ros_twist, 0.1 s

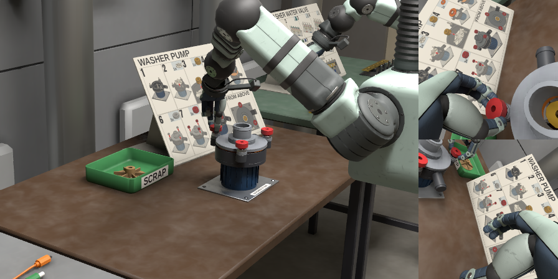R 407 -263 203, -3 2 -100, 87 49 -2, 60, tips 13 3 105, 20 76 106, 5 76 105, -9 34 55. L 501 11 137, -2 0 -100, -67 74 2, 22, tips 12 -23 104, 19 -58 105, 5 -57 105, -9 -34 52. Base. Camera -331 1405 643, 49 -81 -32, -85 -53 3

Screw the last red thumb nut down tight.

right_twist: {linear: {x: 0.000, y: 0.000, z: 0.000}, angular: {x: 0.00, y: 0.00, z: 0.00}}
right_gripper: {position: 0.060}
right_thumb: {thumb_x: 0.000, thumb_y: 0.000, thumb_z: 0.000}
right_index: {index_x: 0.000, index_y: 0.000, index_z: 0.000}
right_middle: {middle_x: 0.000, middle_y: 0.000, middle_z: 0.000}
right_ring: {ring_x: 0.000, ring_y: 0.000, ring_z: 0.000}
left_twist: {linear: {x: 0.003, y: 0.002, z: 0.001}, angular: {x: -0.03, y: -0.01, z: -2.25}}
left_gripper: {position: 0.007}
left_thumb: {thumb_x: 0.000, thumb_y: 0.000, thumb_z: 0.000}
left_index: {index_x: 0.000, index_y: 0.000, index_z: 0.000}
left_middle: {middle_x: 0.000, middle_y: 0.000, middle_z: 0.000}
left_ring: {ring_x: 0.000, ring_y: 0.000, ring_z: 0.000}
cmd_vel: {linear: {x: 0.000, y: 0.000}, angular: {z: 0.00}}
